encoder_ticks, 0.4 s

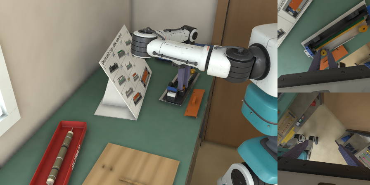R joints -1 114 35 121 -51 103 -136, 290 -331 321, 0 0 -100, 0 -100 0, 128. L joints 95 54 -103 114 89 -80 85, 414 232 66, 0 0 -100, 41 -91 0, 23. Torso joints 361. Base. Camera -620 752 782, 80 -24 -55, -28 -96 1
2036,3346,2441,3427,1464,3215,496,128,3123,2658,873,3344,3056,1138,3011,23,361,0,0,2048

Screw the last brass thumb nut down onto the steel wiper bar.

2037,3345,2441,3428,1463,3216,496,128,3123,2656,873,3344,3057,1137,2435,0,361,0,0,2048
